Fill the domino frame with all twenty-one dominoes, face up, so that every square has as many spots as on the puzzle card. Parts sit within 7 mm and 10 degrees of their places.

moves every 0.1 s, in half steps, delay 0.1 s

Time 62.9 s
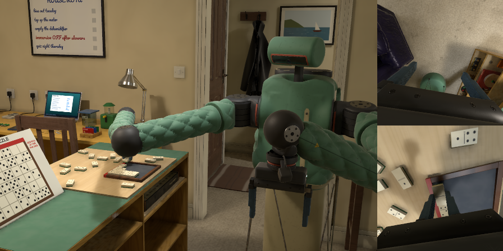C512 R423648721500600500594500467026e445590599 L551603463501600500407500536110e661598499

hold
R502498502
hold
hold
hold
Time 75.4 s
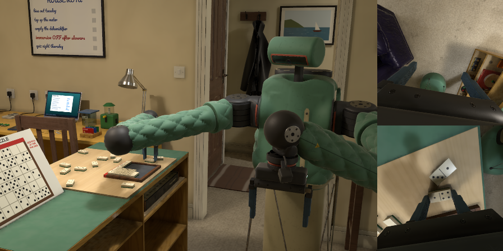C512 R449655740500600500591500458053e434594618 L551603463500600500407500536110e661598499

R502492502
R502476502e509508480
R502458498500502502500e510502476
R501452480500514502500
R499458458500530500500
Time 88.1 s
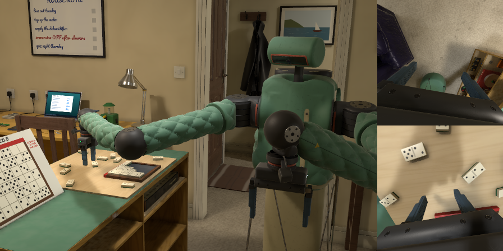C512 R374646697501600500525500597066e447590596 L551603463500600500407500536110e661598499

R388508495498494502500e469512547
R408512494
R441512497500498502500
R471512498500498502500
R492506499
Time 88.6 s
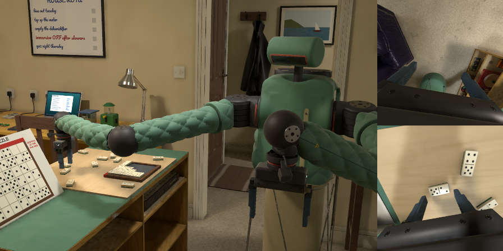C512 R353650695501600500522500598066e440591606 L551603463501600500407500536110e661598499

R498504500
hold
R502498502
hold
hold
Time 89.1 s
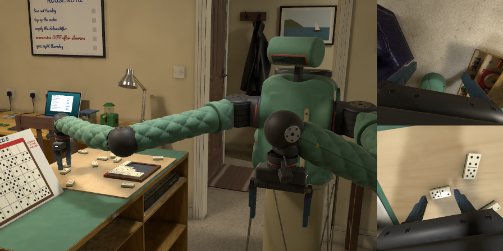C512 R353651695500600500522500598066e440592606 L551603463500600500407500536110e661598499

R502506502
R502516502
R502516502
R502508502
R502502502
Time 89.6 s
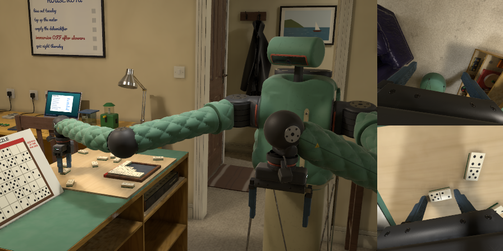C512 R353655696500600500522500598066e440593606 L551603463501600500407500536110e661598499

hold
R502496502500500502481
hold
R502496502500500500500
hold
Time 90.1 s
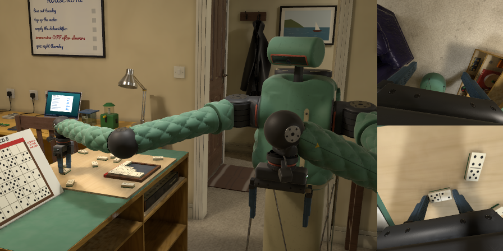C512 R353655696500600500522500598053e440593606 L551603463500600500407500536110e661598499

hold
hold
R502496500500500500492
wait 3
R504474501
R509454503
R528448508
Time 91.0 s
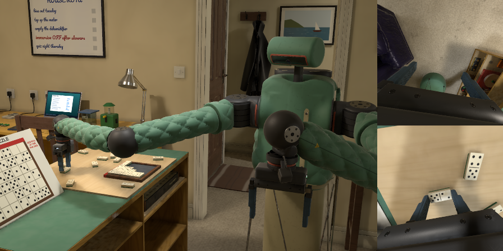C512 R353651696500600500522500598053e440591606 L551603463501600500407500536110e661598499

R554454512500502500500
R590468518500504500500e526506461
R619484526500506500500
R638492531500506498500
R645496534500506498500
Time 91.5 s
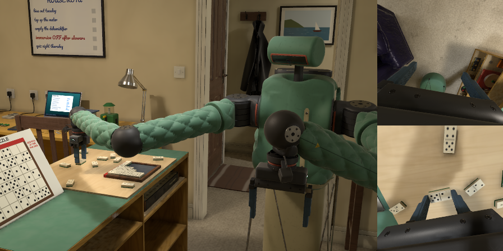C512 R379644701499600500525500597053e446590597 L551603463500600500407500536110e661598499

R645498534500508498500
R645498532500508498500e526518470
R640502531500506498500
R632504530500506498500
R611508525
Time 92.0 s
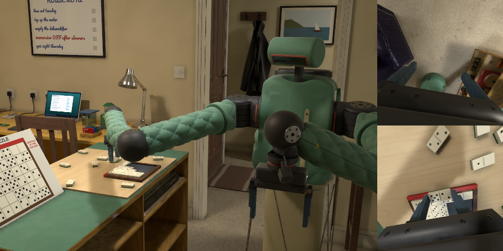C512 R417645710499600500532501595053e451592591 L551603463500600500407500536110e661598499

R576510518500504498500
R544512511
R519510505
R505506503
R502502502
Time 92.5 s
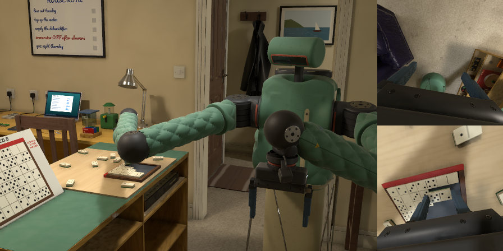C512 R427648712500600500533500594053e451593591 L551603463501600500407500536110e661598499

R502500502
hold
hold
hold
R502504502
R500512502
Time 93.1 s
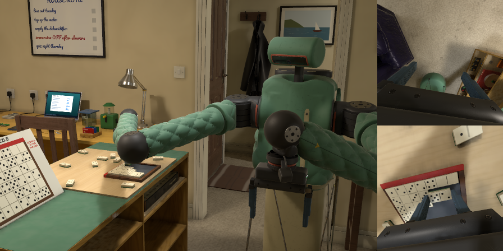C512 R427649712500600500533500594053e451593591 L551603463500600500407500536110e661598499

R498514500
R498512498
R498506500
R500500500500500500514
R502498502500500500507
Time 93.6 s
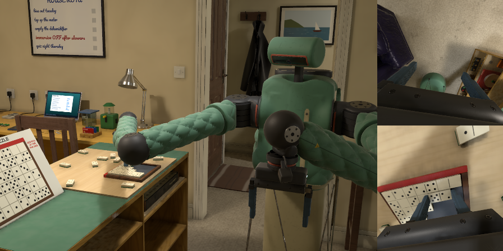C512 R426652712500600500533500594057e451595591 L551603463500600500407500536110e661598499

hold
hold
hold
hold
R502484502
R505472505500498500479
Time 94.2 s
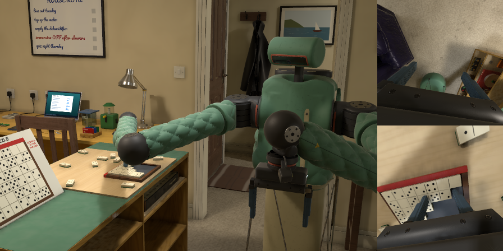C512 R426651712500600500533500594060e451594591 L551603463501600500407500536110e661598499

R519468519500494500500e500504500
R536472539500488500500
R559482568500480500500
R581490593500472500500
R591498603500468500500e450524583
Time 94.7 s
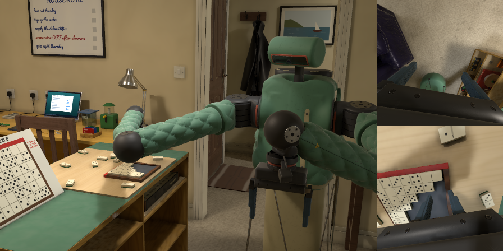C512 R438646726500600500519500598039e443595603 L551603463500600500407500536110e661598499

R596504606500466500500e448526597
R586510596500468500500e456524594
R573514580500474500500e466518582
R546512549500484500500e482512543
R526510526
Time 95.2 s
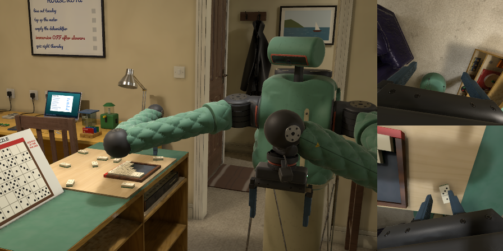C512 R458649748500600499493500600039e430600629 L551603463500600500407500536110e661598499

R509508509502498500500
R503506504
hold
hold
hold
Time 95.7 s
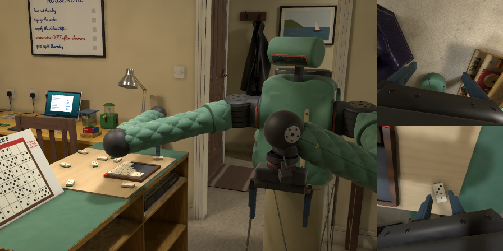C512 R459651750500600500492500600039e430600630 L551603463500600500407500536110e661598499

hold
R502508500
R502516500
R502516500
R502510502
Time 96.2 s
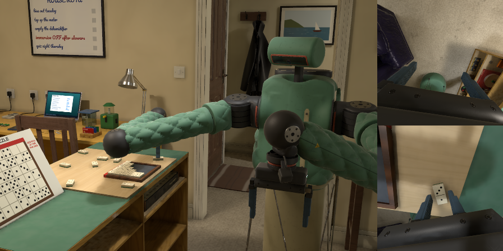C512 R459654750500600500492500600039e430601630 L551603463500600500407500536110e661598499

R502504502
hold
R502498500498498500481
hold
R502498502500500500500
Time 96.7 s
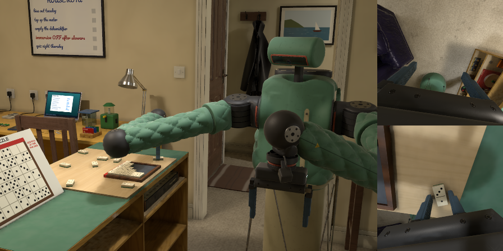C512 R459655749500600500492500600035e430601630 L551603463500600500407500536110e661598499

hold
hold
hold
R502498502500500500492
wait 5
R502500502
hold
hold
R502478502
R500456498500504500500
R494450487500520500500
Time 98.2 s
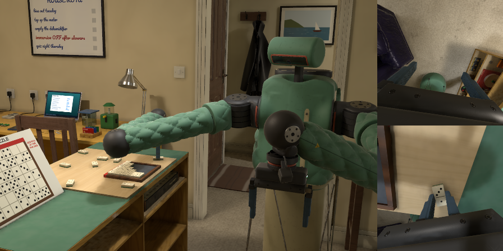C512 R459652750500600500492500600026e430600630 L551603463501600500407500536110e661598499

R486458474500540500500e517488455
R475472457500562500500e528490433
R465484445500580500500e536486417
R462492439500588500500e539476415
R462496441498590500500e539478415
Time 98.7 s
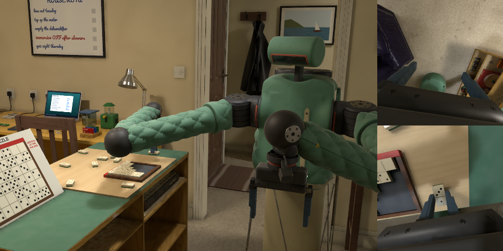C512 R452645739500600500544500590026e436595615 L551603463501600500407500536110e661598499

R462496441500588502500
R462496441500588500500
R464498441500588500500
R462500439498590500500e547478426
R460502441500588502500e550482429
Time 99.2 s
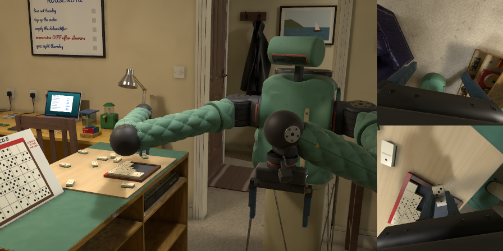C512 R441645722500600500596500527026e446588597 L551603463501600500407500536110e661598499

R465504447500580500500e547484436
R475506457498564500500e537492454
R484510474498544500500e527496465
R492510489500520500500
R500508498500506500500
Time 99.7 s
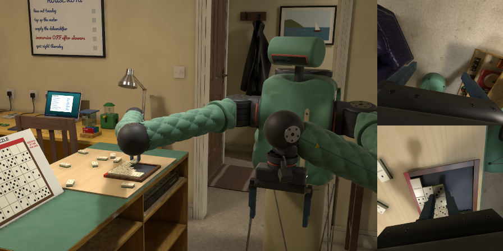C512 R433647710500600500595500468026e452585589 L551603463500600500407500536110e661598499

R502506500
hold
hold
hold
hold
R503504504
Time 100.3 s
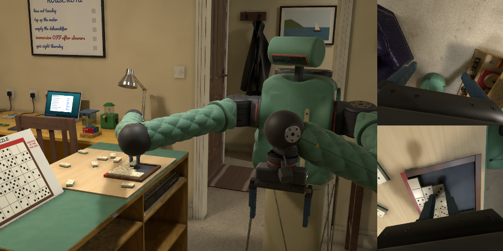C512 R433649710500600500595500468026e452585588 L551603463500600500407500536110e661598499

R503512506
R500514502
R498512500
R498506500
R500500500500502500514
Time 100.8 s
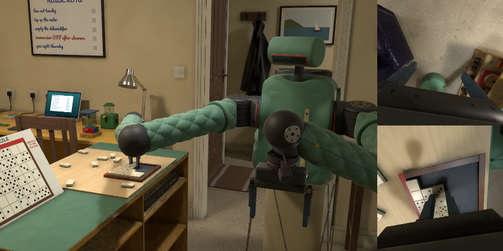C512 R433652710500600500595500468026e452587589 L551603463500600500407500536110e661598499

R500498500500500500507
hold
hold
hold
hold
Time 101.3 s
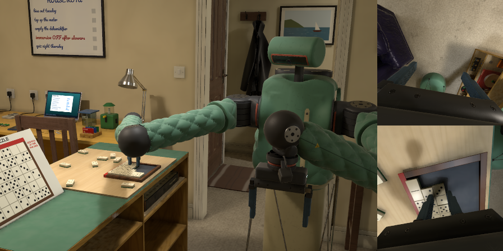C512 R432652710500600500595500468033e452587589 L551603463500600500407500536110e661598499

R502484502
R499472504500500502533
R484470517
R466474532500498500500
R439482552500496500500
